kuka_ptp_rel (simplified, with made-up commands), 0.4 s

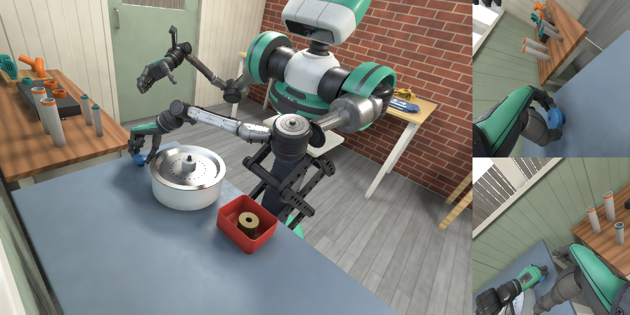R joints -6 38 40 125 -99 70 -120, 450 -337 216, 34 86 -38, 87 -45 -23, 96, tips 15 -12 123, 21 106 124, 4 106 125, -13 107 122, -28 104 102. L joints 80 -3 -88 65 45 -50 3, 575 -189 32, 41 16 -90, -37 93 0, 38, tips 15 -19 124, 24 -71 126, 6 -73 125, -10 -40 62, -21 -39 56. Torso joints 236. Camera 821 488 533, -59 -59 -55, -77 62 16

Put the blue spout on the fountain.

L: PTP_REL {A1 0.26, A2 0.01, A3 0.22, A4 0.32, A5 0.13, A6 -0.43, A7 0.03}
L: GRIP(23.2)
L: SET_index({index_x -0.1, index_y 1.4, index_z -0.5})
L: SET_middle({middle_x 0.0, middle_y 0.9, middle_z -0.5})
L: SET_ring({ring_x 0.2, ring_y -0.9, ring_z -3.6})
L: SET_little({little_x -0.6, little_y -0.3, little_z -2.8})
